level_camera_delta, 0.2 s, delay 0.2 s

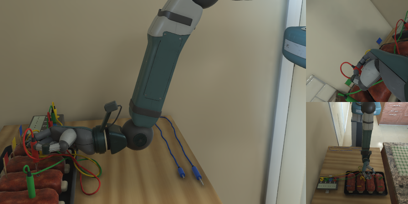R -258 325 649, -64 2 -77, -77 7 64, 0, tips 19 37 105, 18 57 107, 6 45 62. Base. Camera 444, 0 32 95, 100 0 0

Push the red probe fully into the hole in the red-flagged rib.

R500508501t502520489i506477482m500500500 B500500500
